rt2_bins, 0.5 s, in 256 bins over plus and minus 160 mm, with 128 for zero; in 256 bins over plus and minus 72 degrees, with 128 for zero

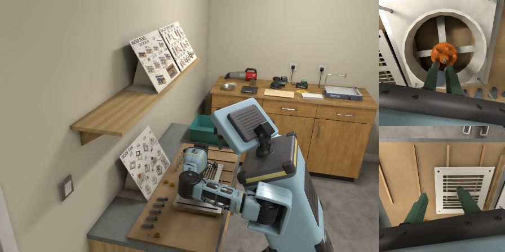R 403 -410 184, 0 2 -100, -29 96 2, 60. L 436 -70 115, 2 0 -100, 27 96 0, 17. Base. Camera 33 1363 1141, 28 -86 -42, -95 -32 2

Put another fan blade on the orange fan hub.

0 128 128 128 128 128 128 116 137 147 172 128 128 130 195 128 128 128
